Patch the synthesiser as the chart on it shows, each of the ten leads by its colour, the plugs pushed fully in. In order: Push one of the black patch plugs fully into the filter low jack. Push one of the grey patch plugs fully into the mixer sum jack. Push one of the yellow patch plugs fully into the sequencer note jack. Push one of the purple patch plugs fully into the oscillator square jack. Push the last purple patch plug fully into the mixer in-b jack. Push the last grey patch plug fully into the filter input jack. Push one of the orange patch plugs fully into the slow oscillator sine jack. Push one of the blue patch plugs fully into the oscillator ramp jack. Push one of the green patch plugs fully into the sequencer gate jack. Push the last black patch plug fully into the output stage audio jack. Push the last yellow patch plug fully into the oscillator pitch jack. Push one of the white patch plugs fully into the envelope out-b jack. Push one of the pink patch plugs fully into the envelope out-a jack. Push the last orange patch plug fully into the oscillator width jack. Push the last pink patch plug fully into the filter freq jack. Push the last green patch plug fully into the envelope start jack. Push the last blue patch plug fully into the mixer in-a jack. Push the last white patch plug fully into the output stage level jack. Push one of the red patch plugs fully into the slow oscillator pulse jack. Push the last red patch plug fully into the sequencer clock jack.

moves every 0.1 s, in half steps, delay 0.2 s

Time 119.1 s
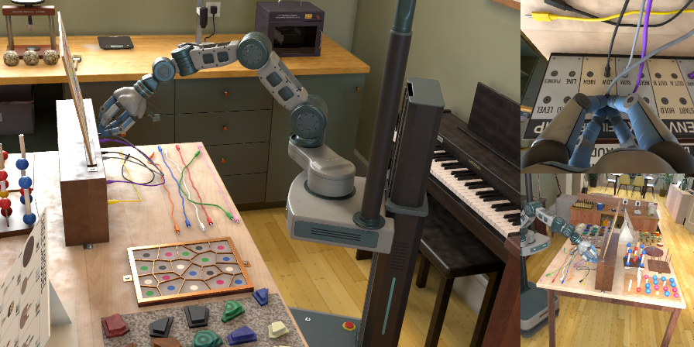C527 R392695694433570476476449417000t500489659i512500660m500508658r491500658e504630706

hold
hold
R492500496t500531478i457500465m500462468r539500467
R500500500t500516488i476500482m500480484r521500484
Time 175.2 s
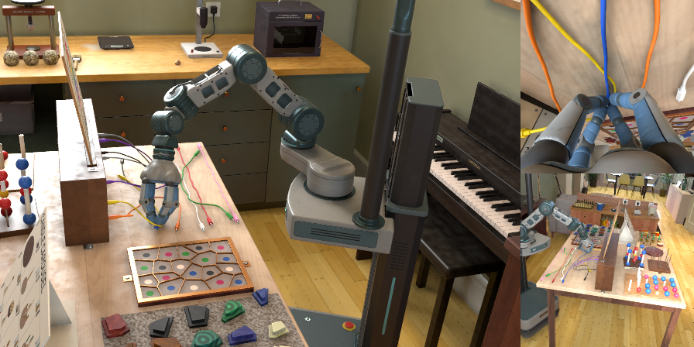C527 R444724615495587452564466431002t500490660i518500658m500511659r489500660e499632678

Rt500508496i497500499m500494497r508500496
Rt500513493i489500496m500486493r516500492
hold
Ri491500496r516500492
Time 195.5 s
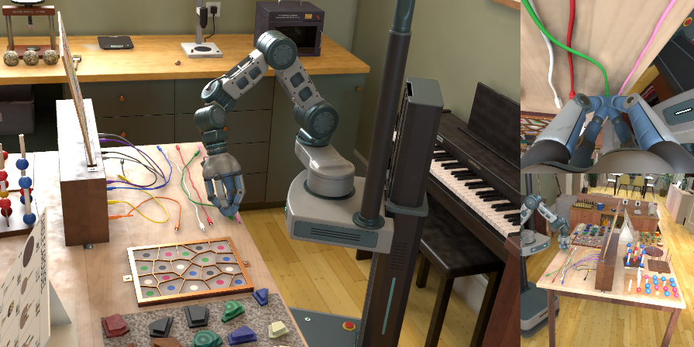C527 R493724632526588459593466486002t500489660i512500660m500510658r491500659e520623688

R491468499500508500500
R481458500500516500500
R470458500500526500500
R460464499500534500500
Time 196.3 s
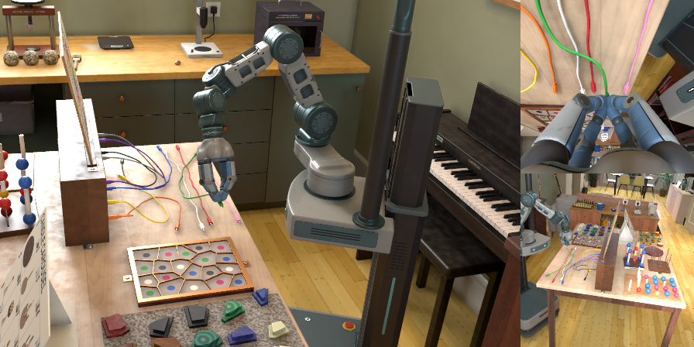C527 R484712631515588454586466463002t500489660i512500660m500510658r491500659e525619692

R455482499500538500500
R455482499499538503500t500518490i476500486m500479487r522500486
R456482501499538503500
R456484501500538500500m500479488
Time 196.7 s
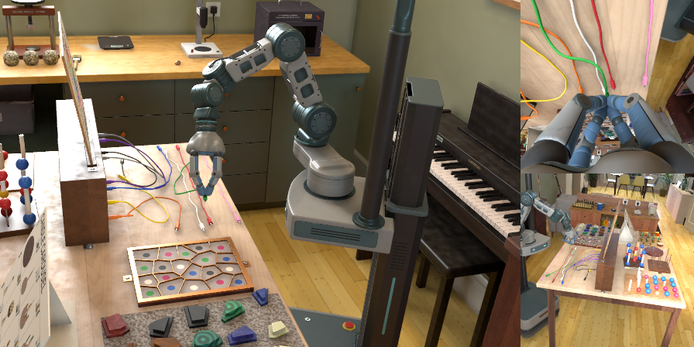C527 R474708631502588452573466440002t500489660i512500660m500510658r491500659e526618692

R455488499500536500500
R455490499500536500500
R458490500500538500500
R456492501501538502500
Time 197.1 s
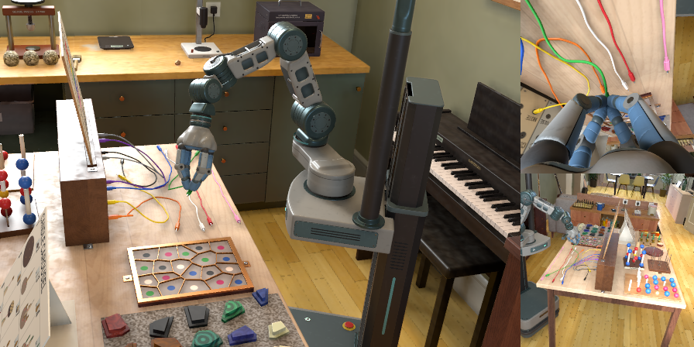C527 R464705631489587453554466423002t500489660i512500660m500510658r491500659e527617692

R455496499501538502500
R456498501500538500500t500519489i475500484m500478486r524500485
R458498500500538500500
R456500501501538502500t500520488i473500483m500476484r525500483
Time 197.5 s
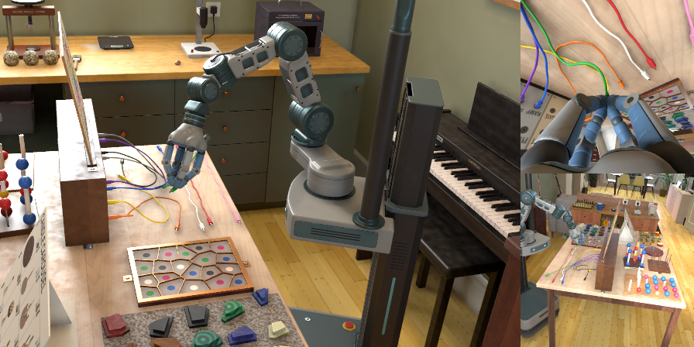C527 R454703631476587458530466411001t500489660i512500660m500510658r491500659e527617690

R455502499501538502500t500521487i471500481m500474483r527500482
R455504499500538500500t500523485i468500478m500471480r530500479e486514479
R456504501500536500500t500518490i476500485m500479487r523500486
R456504502501538502500i477500486m500480488r522500487
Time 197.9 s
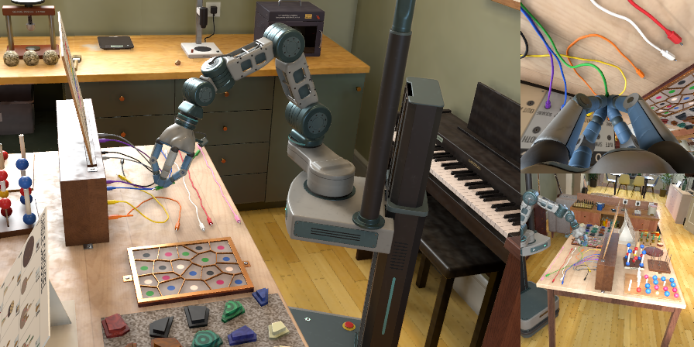C527 R444703632465587466504465406001t500489660i512500659m500509658r491500659e524617687

R453504497501538502500t500520489i473500483m500476485r525500484
R448508497502536499500t500518490i477500486m500480487r522500486
R437516495500534500500t500520489i473500484m500476485r525500484
R426524490501530502500t500517491i478500487m500481489r520500488
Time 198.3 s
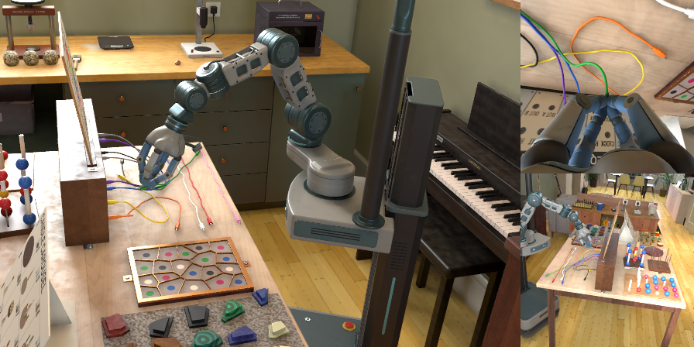C527 R434704632457587477478465409001t500489660i512500659m500509658r491500659e519620681

R433524485501518502500t500518490i477500486m500480487r522500486
R448518484t500520488i473500483m500476484r525500483
R463510490t500522487i470500480m500473482r529500481
R474504492t500525485i467500477m500470479r532500478
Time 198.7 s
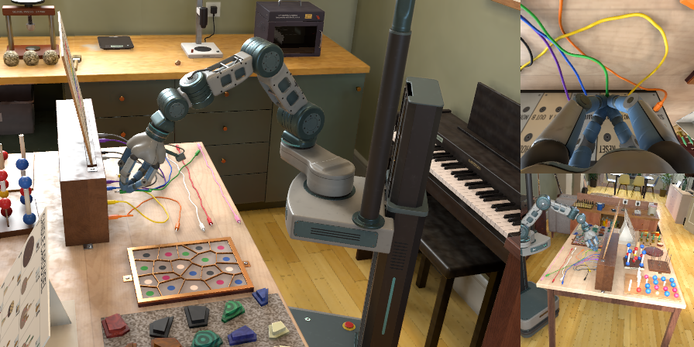C527 R420709630454588487460466415001t500489660i512500659m500509658r491500659e508626673

R483502495t500519489i474500484m500477486r524500485
R489500498t500516491i478500487m500482489r520500488
hold
Rt500518490i477500486m500479487r522500486
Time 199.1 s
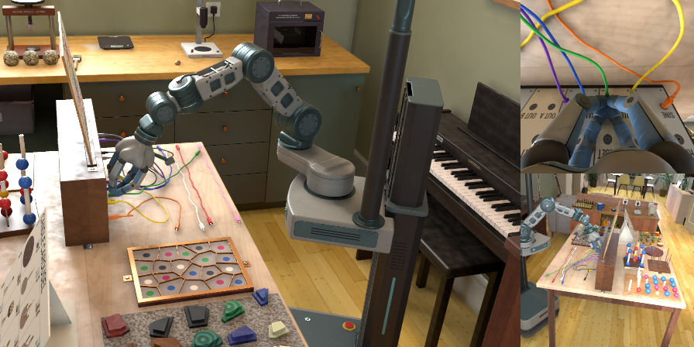C527 R414710628454588487460466415001t500489660i512500659m500509658r491500659e503628670

Rt500520489i473500483m500476485r525500484
Rt500522487i470500480m500473482r529500481
Rt500517490i477500486m500480488r521500487
R497500499t500522487i471500481m500474483r527500482
R493500498499500504500t500524486i468500478m500471480r531500479
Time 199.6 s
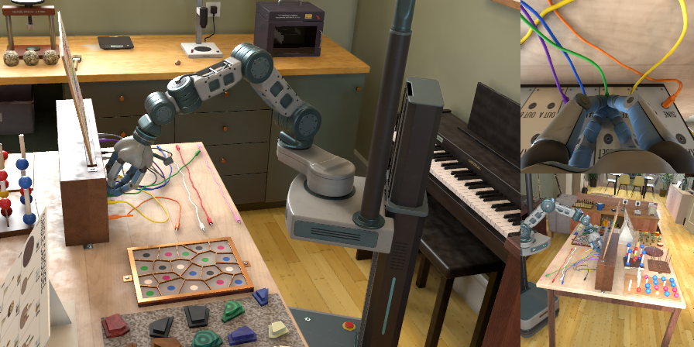C527 R413710628453587487460466415001t500489660i512500659m500509658r491500659e503629670

R490500497498500511500r530500479
R493500498493500523500t500527483i464500474m500467476r534500474
R495500498490500533500t500529480i460500469m500464471r538500470
R496500499488500538500t500532477i457500464m500460467r541500465
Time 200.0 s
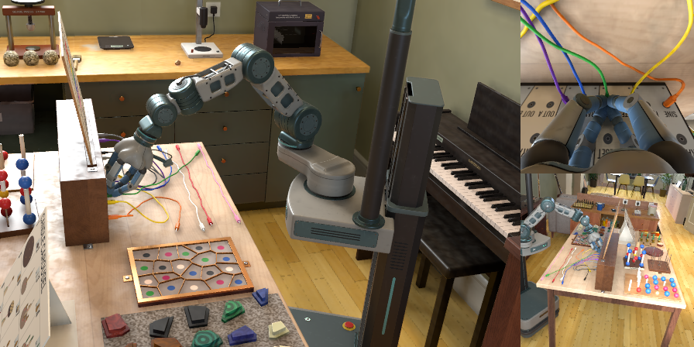C527 R412710628449585486462463415001t500489660i512500659m500509658r491500659e503629670

R494500500488500534500t500534475i454500460m500458463r544500461
R487498498493500522500
R482496498498500507500
R478496497501502497500
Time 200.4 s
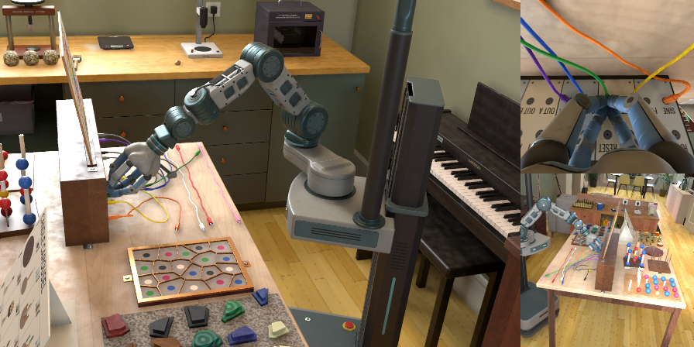C527 R413710628432570480472450418001t500489659i512500659m500508658r492500659e509628672

R477494495501502496500
R478496497500500500500
hold
hold
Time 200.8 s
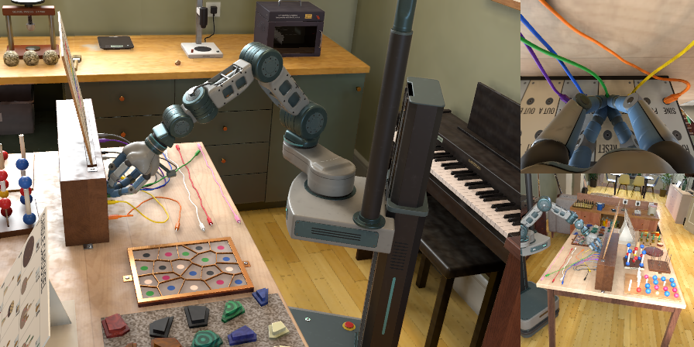C527 R412710627435573481470452418001t500489659i512500659m500508658r492500659e509628672

R482498498
R491498499t500530479i459500466m500463469r538500467
R500500500t500514489i478500484m500482486r519500485
R502500499t500495497i502500495m500505497r495500496
R503498501t500491498i509500498m500512500r488500499
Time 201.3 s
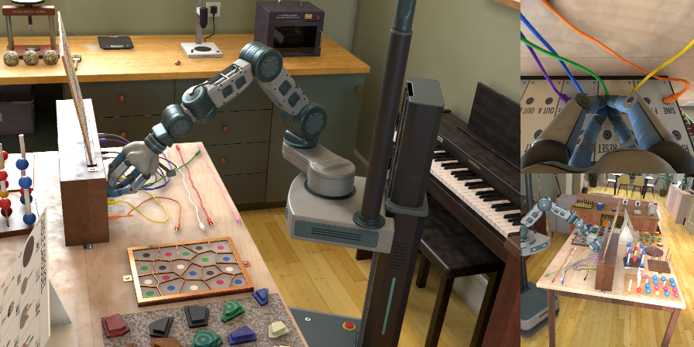C527 R412710627435573481470452417001t500489659i512500659m500509658r492500658e509628672

R507498502t500490499i510500499
R514498504t500493501i509500501
R523490507t500498501i503500501
R536478511
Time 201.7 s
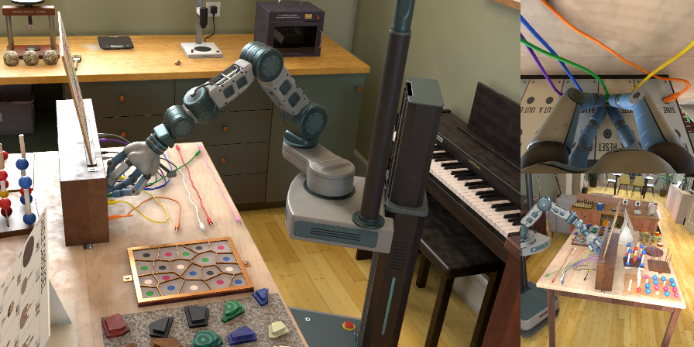C527 R413710628433572481471451418018t500481657i518500657m500518657r483500657e510627672

R553456518499496498500t500501500
R565444522501488497500i499500500
R554458521501476497500
R535480515502466495500
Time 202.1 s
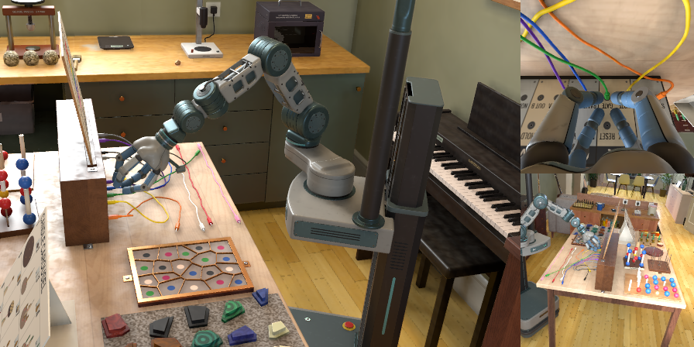C527 R420705630433572480472451418023t500479658i521500658m500521658r480500657e517623676

R517498511502462493500
R512504509502460493500
R510508509502460495500
R508508510503460497500e481514524
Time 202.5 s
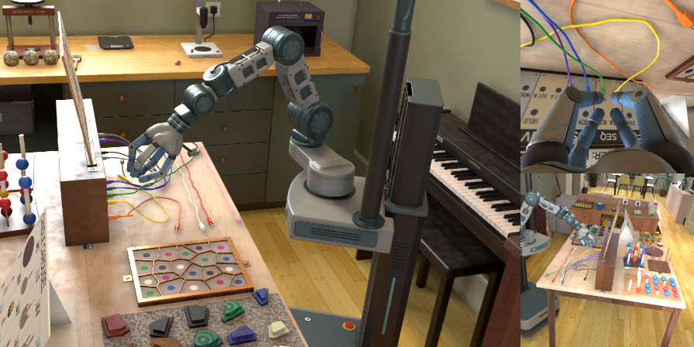C527 R429699633441574467489453413023t500479658i521500657m500521658r480500657e524619685

R507508508503462497500e478518521
R508506510502462495500
R509506507504462494500
R509508507505460496500
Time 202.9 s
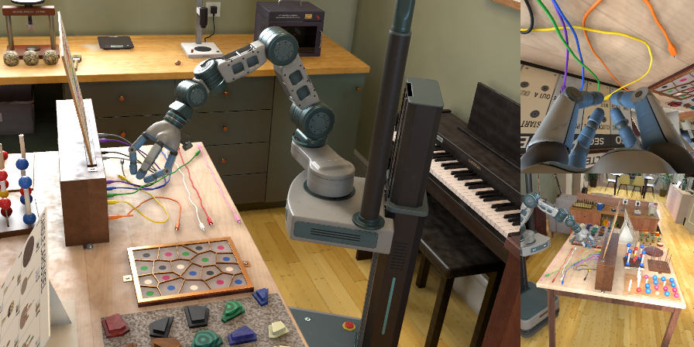C527 R431701634454576454513455412023t500479658i521500657m500521658r480500657e520621690

R509508507503460497500
R509508507503462497500
R509508507504462499500
R509508507506462498500
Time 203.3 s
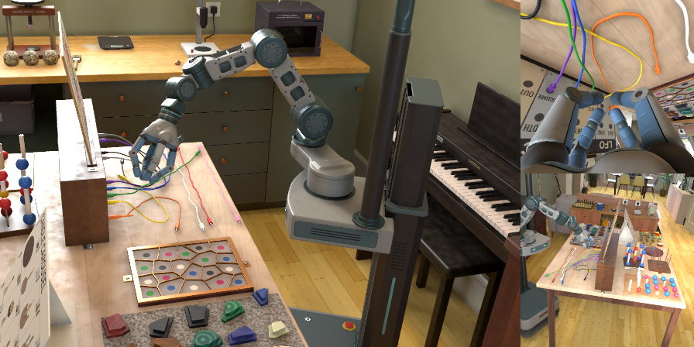C527 R434702636471579446536457417023t500479658i521500657m500521658r480500657e513624693

R509508507506462498500
R509508507504462499500
R511508507504462499500
R511508507506462498500
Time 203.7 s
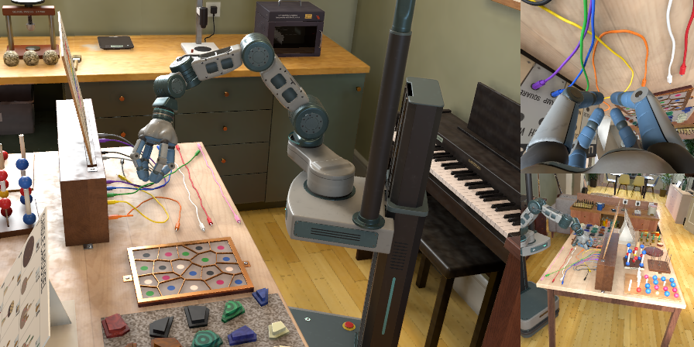C527 R436704637488582443558459429023t500479658i521500657m500521658r480500657e505628694

R510508505506462500500
R509508507504462501500
R512508509504462501500
R511508507504462501500
